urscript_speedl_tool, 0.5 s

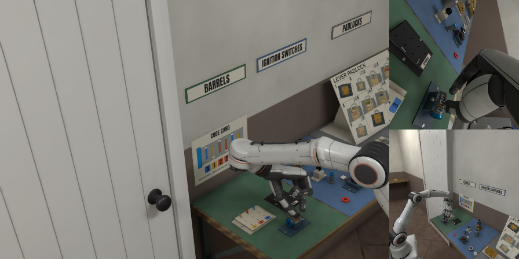R 256 1079 1318, 30 88 -37, 82 -4 57, 4, tips 21 48 177, 22 85 178, 9 62 105, -14 57 94, -30 56 85. Base. Camera 1144, -4 49 87, 100 8 0

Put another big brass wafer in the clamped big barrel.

speedl(in_tool([-0.060, 0.008, -0.061, 0.00, 0.00, 0.00]), a=5)
rq_move(229)
set_thumb([0.000, -0.014, 0.000])
set_index([-0.002, 0.013, 0.000])
set_middle([0.000, 0.000, 0.000])
set_ring([0.000, 0.000, 0.000])
set_little([0.000, 0.000, 0.000])
set_base([0.000, 0.000, 0.000])
